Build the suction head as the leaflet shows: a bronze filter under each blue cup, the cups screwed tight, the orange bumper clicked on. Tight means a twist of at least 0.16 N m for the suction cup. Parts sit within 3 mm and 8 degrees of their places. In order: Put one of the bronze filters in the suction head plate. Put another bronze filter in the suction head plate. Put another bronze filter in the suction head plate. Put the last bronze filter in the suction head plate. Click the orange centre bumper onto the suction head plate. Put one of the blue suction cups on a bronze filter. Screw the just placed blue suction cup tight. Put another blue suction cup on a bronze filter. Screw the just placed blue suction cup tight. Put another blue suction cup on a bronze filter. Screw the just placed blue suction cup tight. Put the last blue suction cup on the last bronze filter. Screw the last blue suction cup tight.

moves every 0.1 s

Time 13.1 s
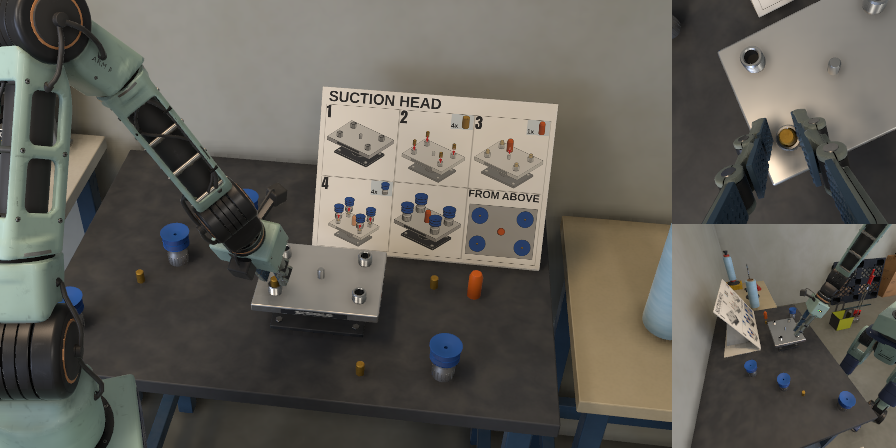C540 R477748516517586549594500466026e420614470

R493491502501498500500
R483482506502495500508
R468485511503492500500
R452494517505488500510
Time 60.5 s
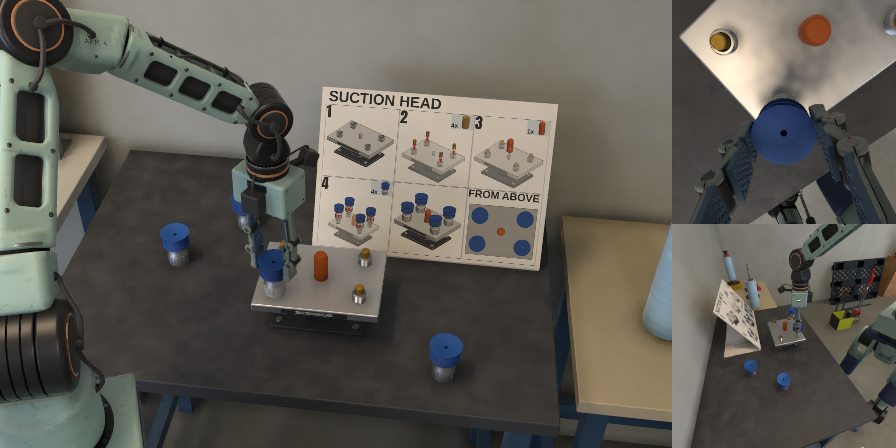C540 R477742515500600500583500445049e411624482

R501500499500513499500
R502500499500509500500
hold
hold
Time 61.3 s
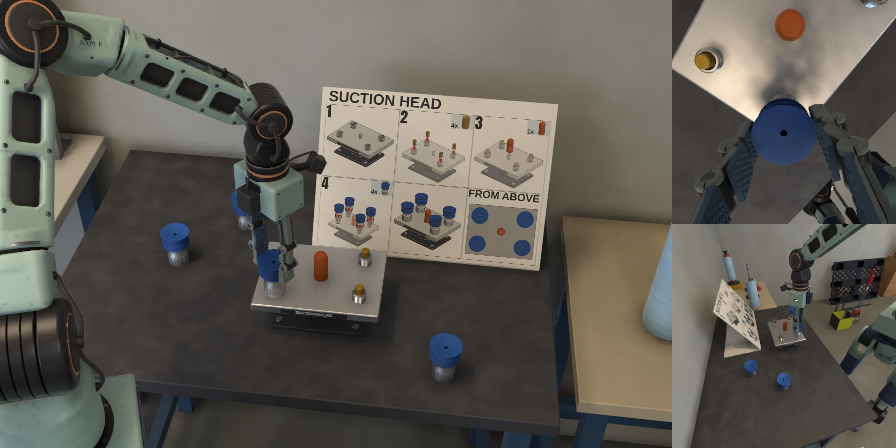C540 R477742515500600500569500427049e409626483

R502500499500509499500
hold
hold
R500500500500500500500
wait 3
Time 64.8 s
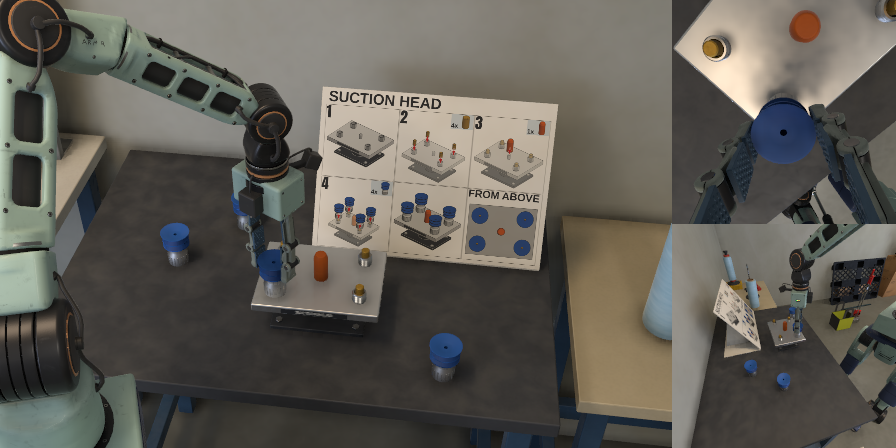C540 R477742515500600500578500437049e410625482

R502500499500510500500
R502500499500510500500
hold
hold
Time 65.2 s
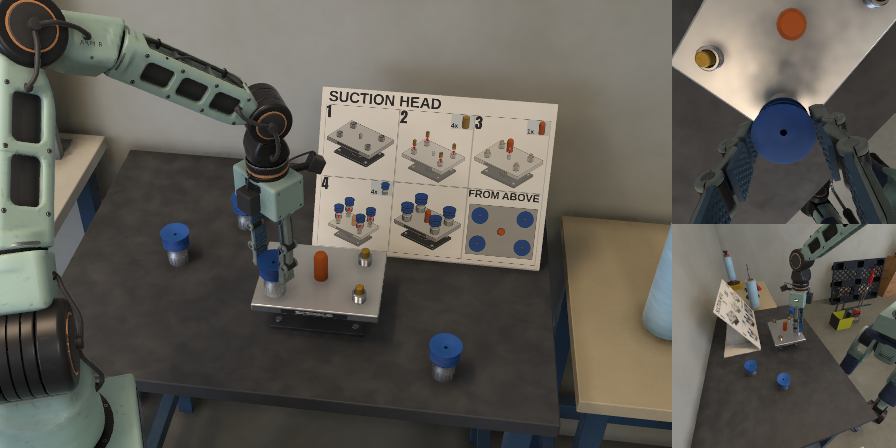C540 R477742515500600500570500428049e410626483

R500500500500500500500
hold
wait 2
R501500500500500500515
R501500500500500500512
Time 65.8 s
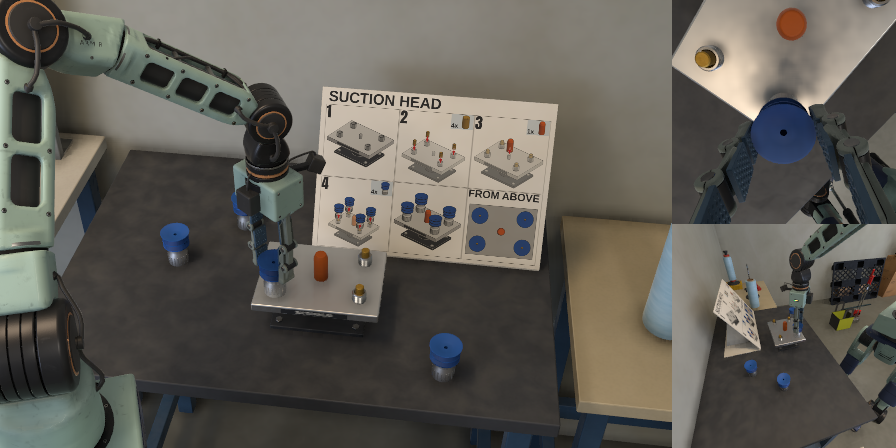C540 R477742515500600500570500428051e409626483

R500500500
hold
R499500500500499500500
R501500500500490500500
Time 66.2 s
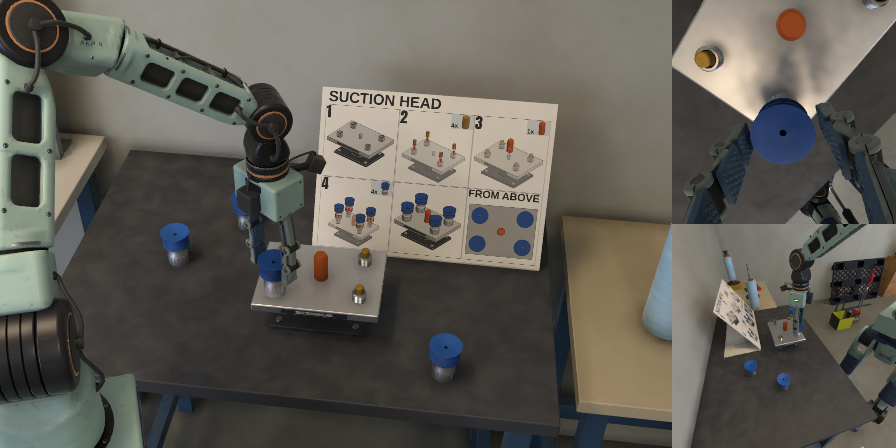C540 R477742515500600500570500429062e409626483

R501500500500476500500
R501500499500468500500
R501500499500467500460
R500500500500477500460
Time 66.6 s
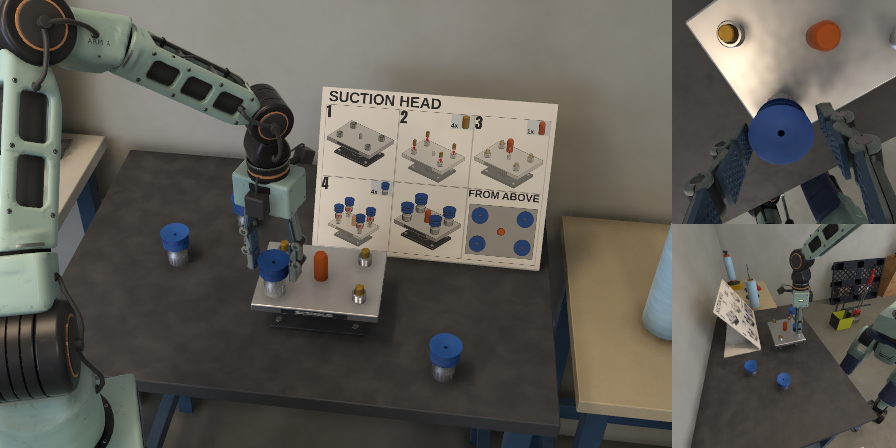C540 R477742515500600500594500465060e413623480

R500500501500492500460
R501500500500499500460
R501500500500500500490
R501500500500500500490
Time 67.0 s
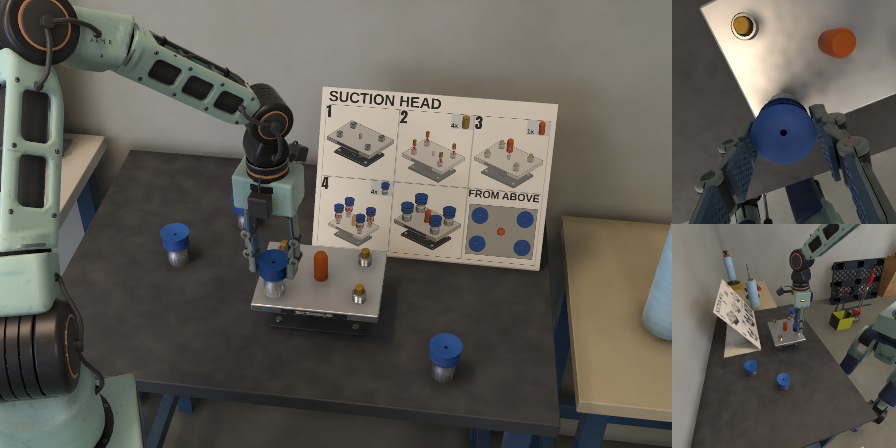C540 R477742515500600500596500472050e414622480

R501500500500501500490
R501500500500504500500
R501500500500508500500
R501500500500510500500
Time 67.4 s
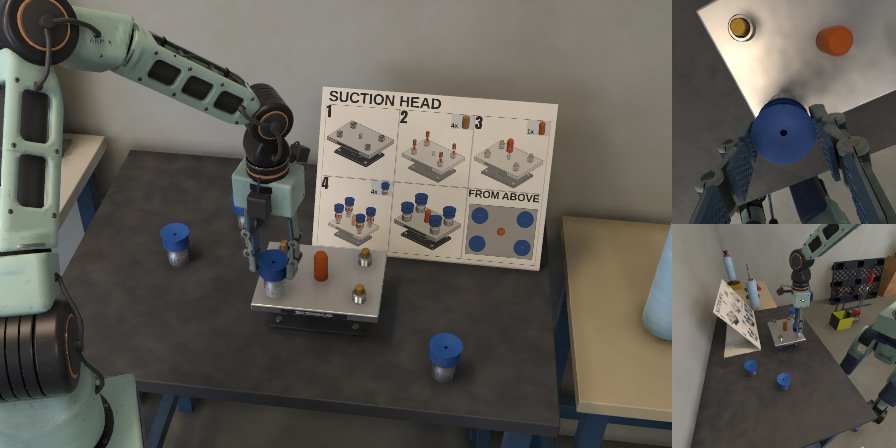C540 R477742515500600500594500467049e413622480

R501500500500510500500
R502500500500510500500
R502500499500510499500
R502500499500507499500
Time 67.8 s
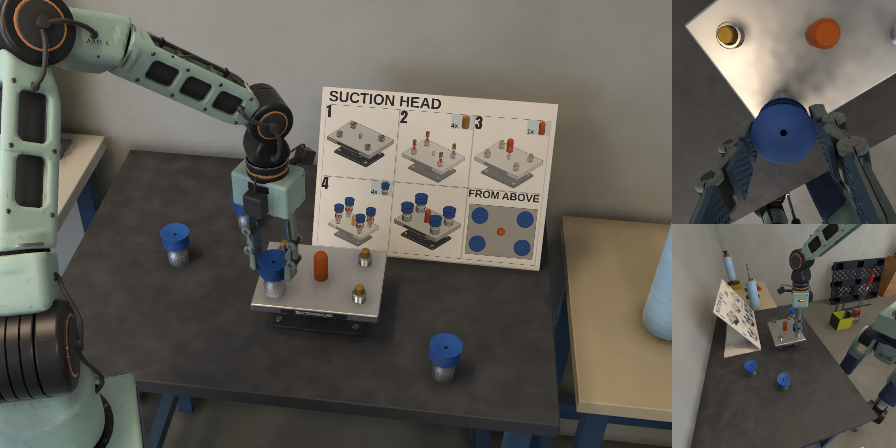C540 R477742515500600500589500455049e412623481

hold
hold
R502500500500507500500
R502500500500513500500
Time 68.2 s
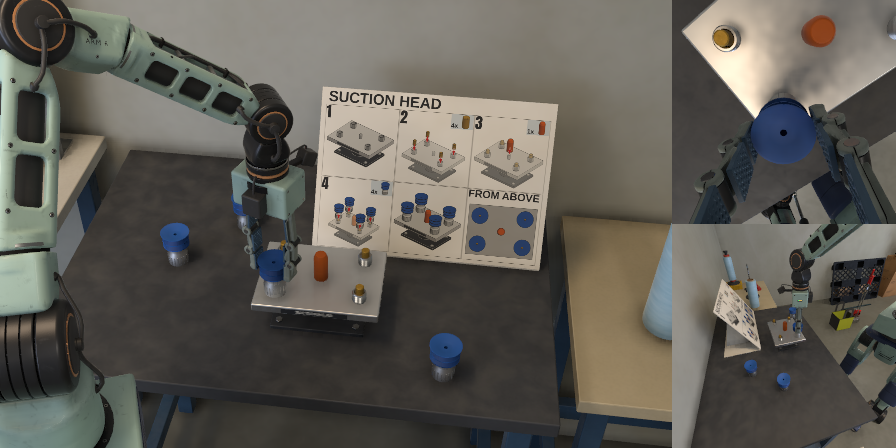C540 R477742515500600500586500449049e412624481

R502500499500514499500
R502500499500513499500
R502500499500509500500
hold
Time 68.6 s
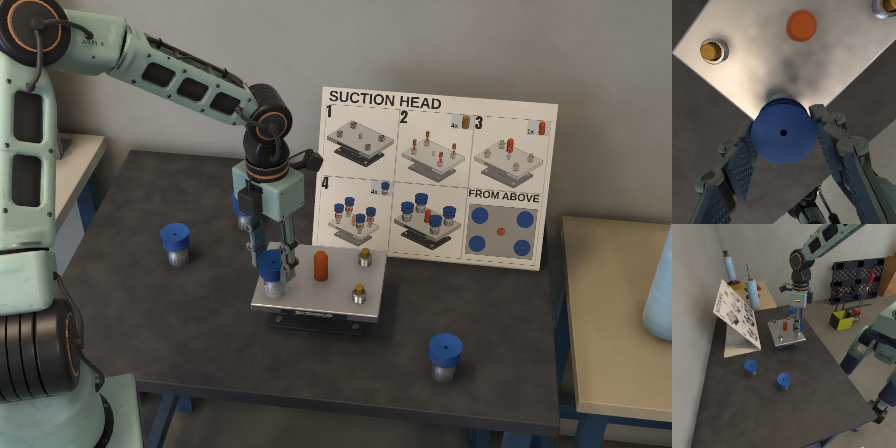C540 R477742515500600500576501435049e410625482

hold
R500500500500500500500
hold
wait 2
R501500500500500500514
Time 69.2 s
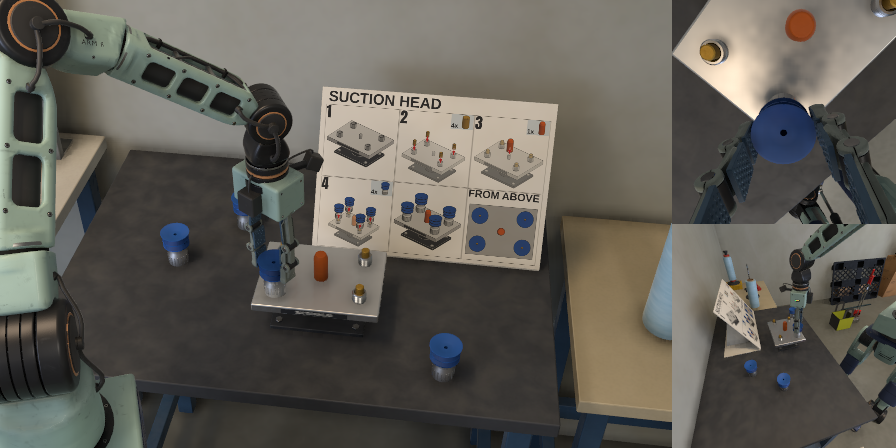C540 R477742515500600500576501435050e410625482

R501500500500500500511
R500500500
hold
R499500500500499500500
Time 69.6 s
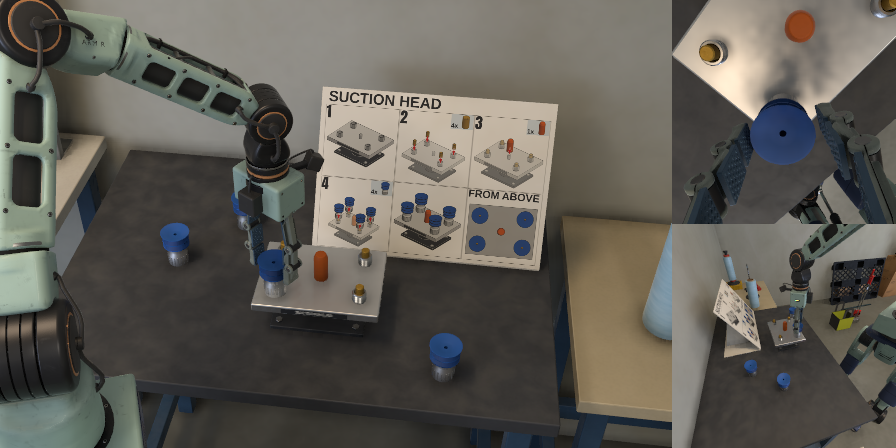C540 R477742515500600500576500435061e410625482

R500500500500489500500
R501500499500475500500
R502500499500468500500
R501500500500467500460
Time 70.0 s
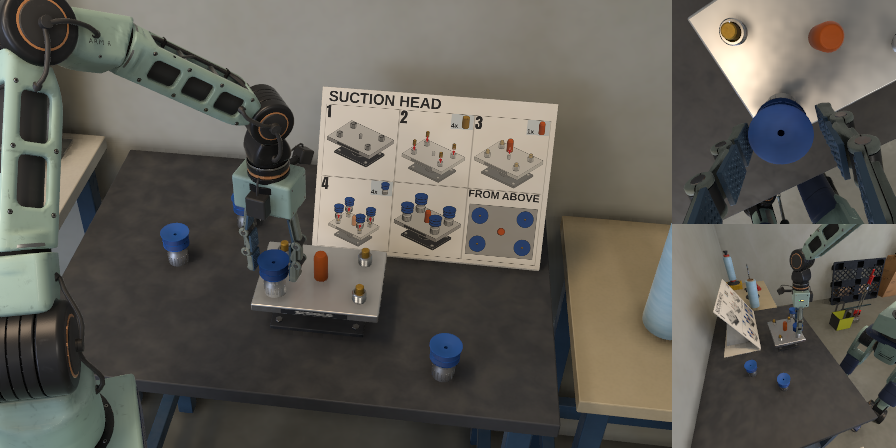C540 R477742515500600500592500462061e413623480

R500499501500478500460
R500499500500491500460
R500500499500499500460
R501500499500501500490
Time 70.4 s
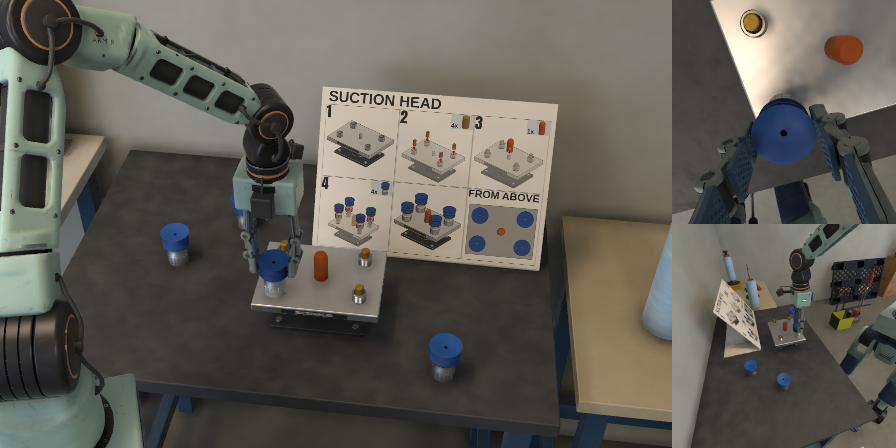C540 R477742515500600501598500481050e415621479

R501500499500501500490
R501500499500501500490
R501500499500505500500
R501500499500511500500
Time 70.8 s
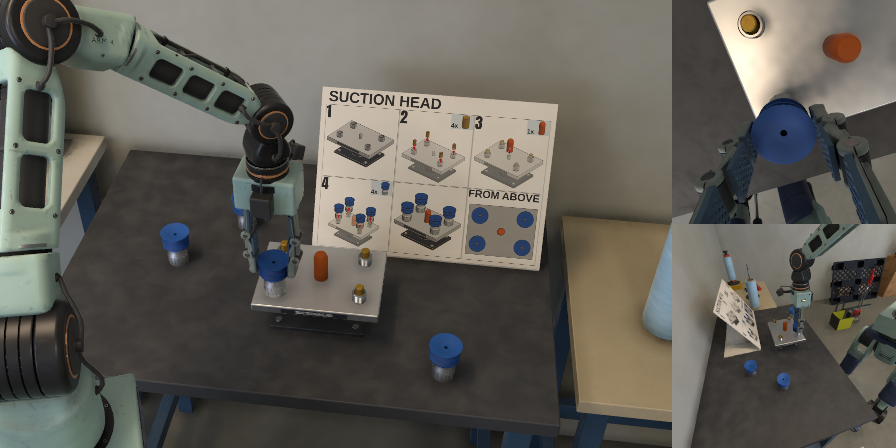C540 R477742515500600501597500476050e414621479

R501500499500514500500
R501500499500514500500
R501500499500509500500
hold
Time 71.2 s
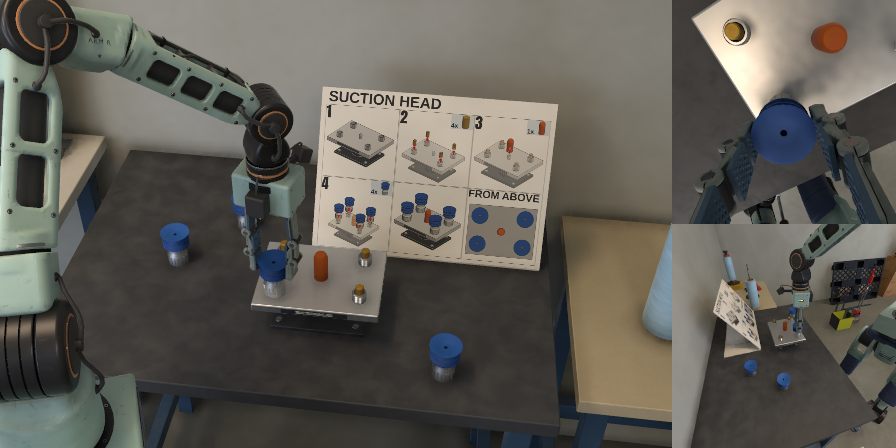C540 R477742515500600501593500462050e413622480

hold
R501500499500505500500
R501500499500509500500
R501500499500511500500
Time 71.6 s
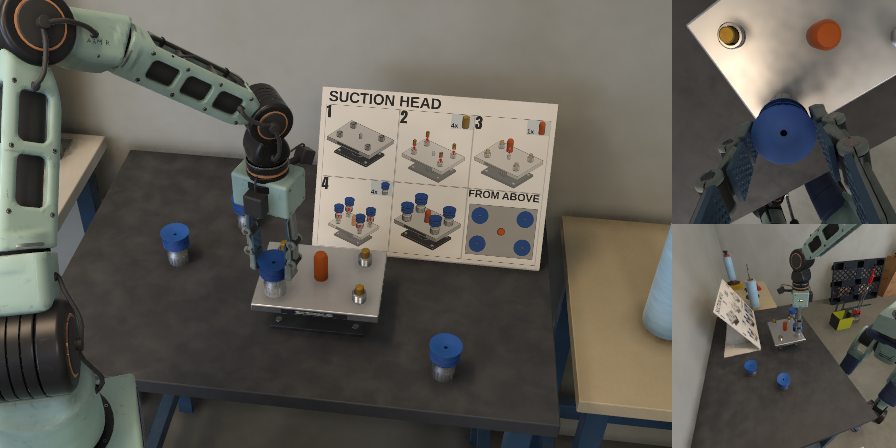C540 R477742515500600501590500456050e413623481

R501500499500511500500
R501500499500511500500
R501500499500509500500
R501500499500506500500
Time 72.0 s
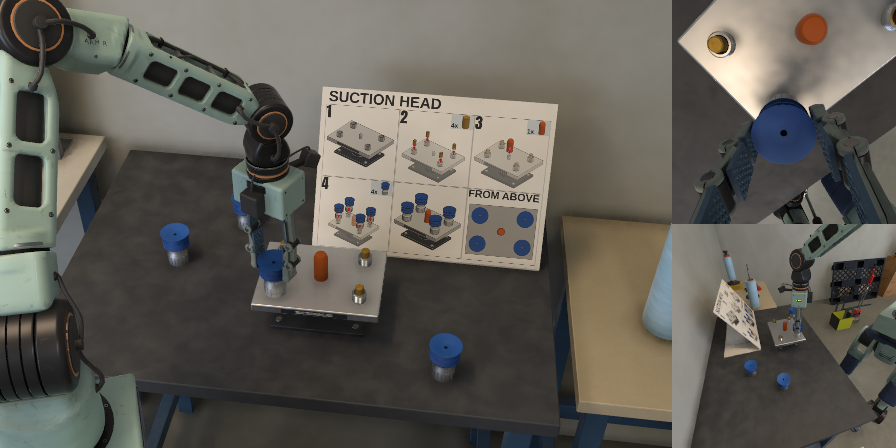C540 R477742515500600501582501443050e411624482

hold
hold
R502500499500506500500
R502500499500512500500
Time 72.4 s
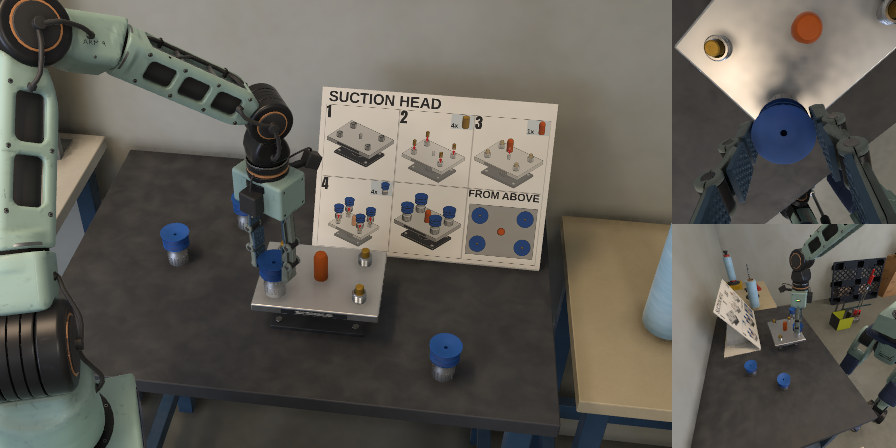C540 R477742515500600501580501440050e411624482

R502500499500514499500
R502500499500514499500
R502500499500509500500
hold
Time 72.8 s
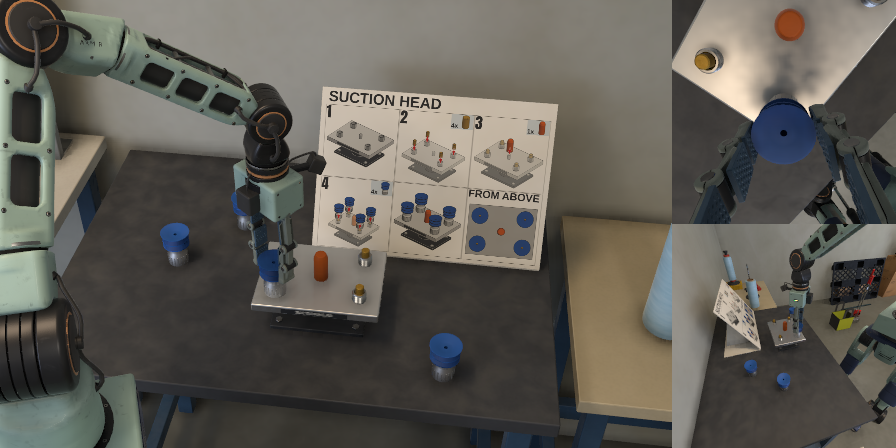C540 R477742515500600501568501427050e410625483

hold
R500500500500500500500
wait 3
R501500500500500500515
R501500500500500500511
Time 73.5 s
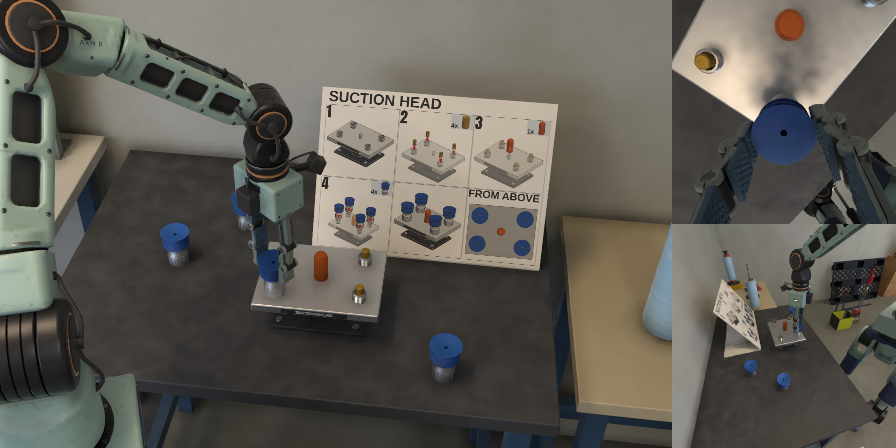C540 R477742515500600501568501427050e409626483

R500500500
hold
R500500500500495500500
R501500499500482500500
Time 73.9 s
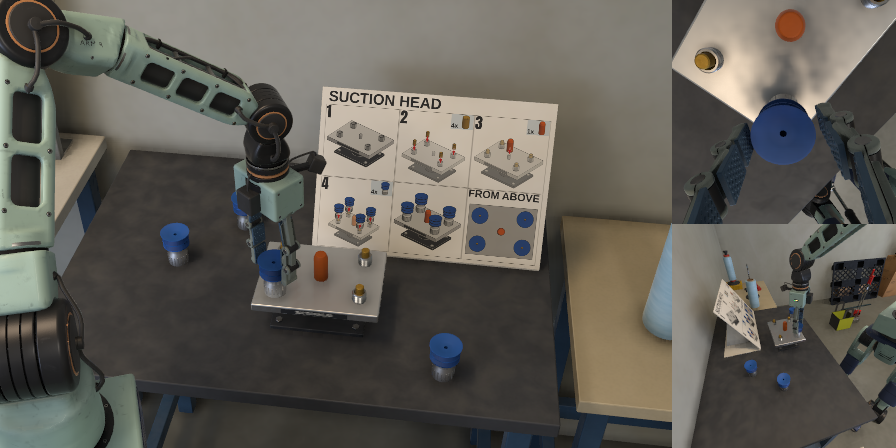C540 R477742515500600501571501429061e410625483

R501500499499471500500
R500500499499467500500
R500500500500471500460
R500500500500485500460
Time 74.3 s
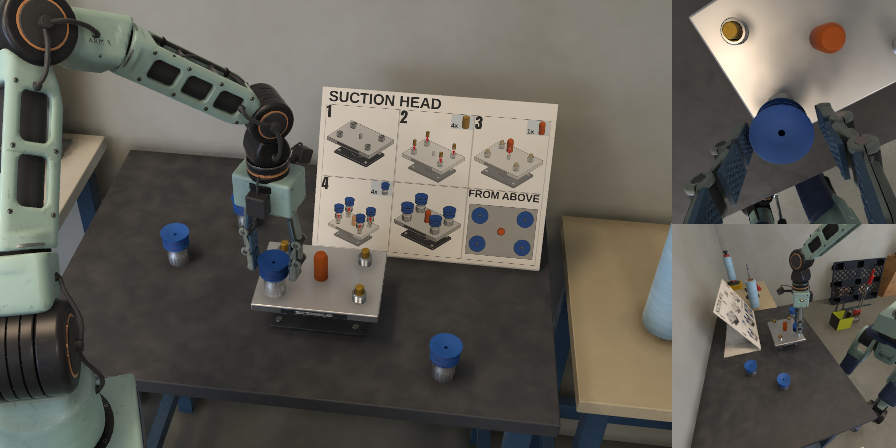C540 R477742515500600500594500467058e413622480

R500500500500496500460
R501500500500500500490
R501500500500501500490
R501500500500501500490
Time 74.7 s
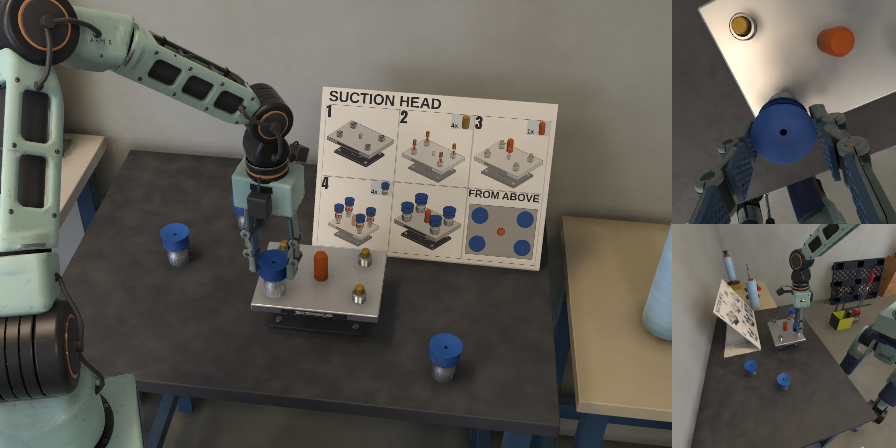C540 R477742515500600500596500470050e414622480

R501500500500502500500
R501500500500506500500
R502500500500509500500
R502500500500510500500
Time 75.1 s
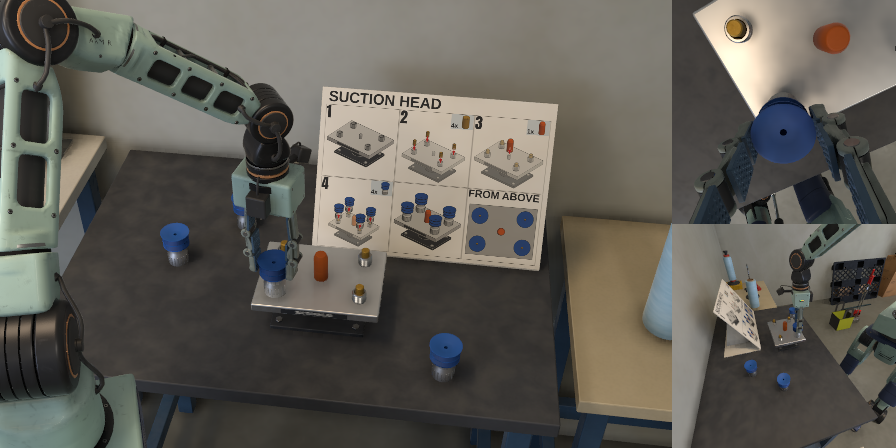C540 R477742515500600500593500464050e413623480

R502500500500510500500
R502500500500510499500
R502500500500509499500
hold
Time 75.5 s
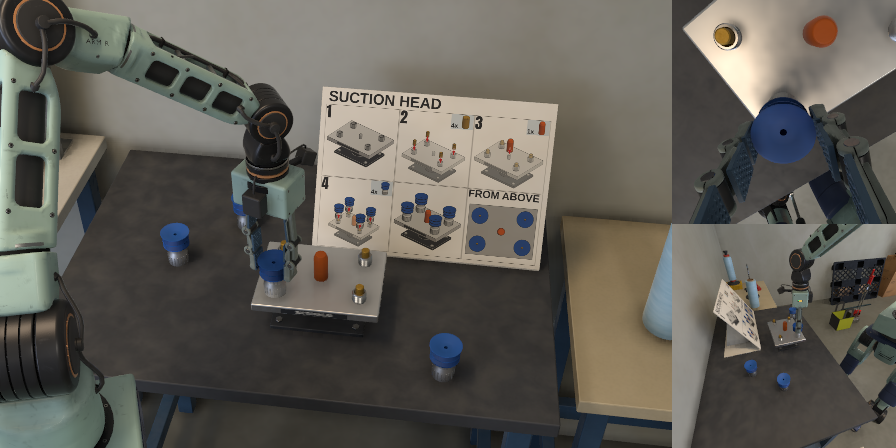C540 R477742515500600500587500451050e412623481

hold
R502500500500506500500
R502500500500512499500
R502500500500513499500
